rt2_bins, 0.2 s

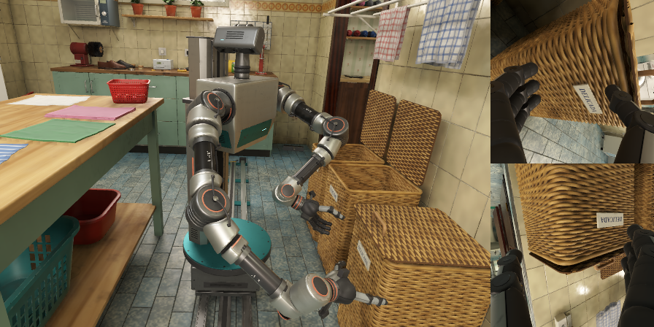R 654 -288 508, 38 86 -35, -91 41 2, 126, tips 0 -75 145, 23 74 147, 0 74 147, -23 74 147. L 488 21 507, 86 29 -41, 49 -30 82, 84, tips 0 52 145, 23 -50 147, 0 -50 147, -23 -50 147. Base. Camera 722 -1106 1151, -47 81 -35, 86 51 4

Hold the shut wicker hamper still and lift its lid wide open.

0 149 148 121 130 123 130 0 128 128 128 128 128 128 128 128 128 128 128 128 132 129 117 118 112 135 84 128 128 128 128 128 128 128 128 128 128 128 128 128 128 128
